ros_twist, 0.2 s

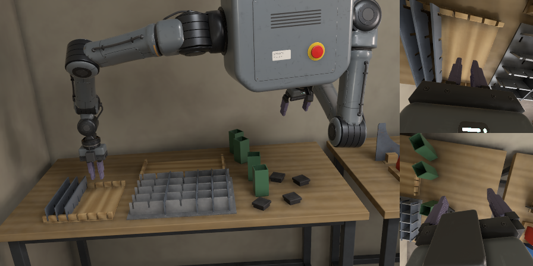R 408 -209 252, 43 4 -90, 15 -99 2, 94. L 364 613 103, 0 0 -100, -19 -98 0, 24. Base. Camera -1050 414 742, 93 -14 -34, -18 -98 -8

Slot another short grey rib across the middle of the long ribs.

right_twist: {linear: {x: 0.000, y: 0.000, z: 0.000}, angular: {x: 0.00, y: 0.00, z: 0.00}}
right_gripper: {position: 0.094}
left_twist: {linear: {x: 0.003, y: 0.015, z: 0.000}, angular: {x: 0.00, y: 0.00, z: 0.00}}
left_gripper: {position: 0.024}
cmd_vel: {linear: {x: 0.000, y: 0.000}, angular: {z: 0.00}}
